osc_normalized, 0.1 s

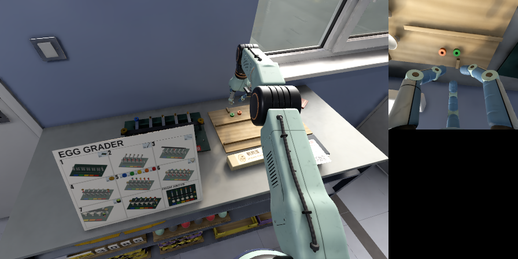R 704 -200 111, 12 -3 -99, 40 92 2, 32, tips 0 -24 146, 21 12 146, -21 12 147. Base. Head -15 48. Camera 45 190 704, 65 -17 -74, -26 -97 0

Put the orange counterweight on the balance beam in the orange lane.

[-0.015, -0.052, -0.091, -0.001, 0.011, -0.001, 0.54, 0.000, 0.000, 0.000, 0.000, 0.000, 0.000, 0.000, 0.000, 0.000, 0.000, 0.000, 0.000, 0.000, 0.000]
